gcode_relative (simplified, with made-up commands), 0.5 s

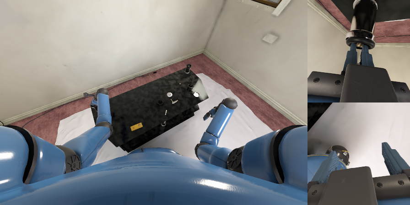R 410 -450 570, 0 0 -100, 0 -100 0, 94. L 564 535 547, 3 70 -71, -100 4 0, 12. Base. Head 0 58. Camera 98 -1 1318, 52 0 -85, 0 -100 0

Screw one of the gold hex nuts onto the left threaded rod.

T2 G91 G1 X0.8 Y-0.5 Z0.1 A0.4 B0.0 C-19.7 S0.0
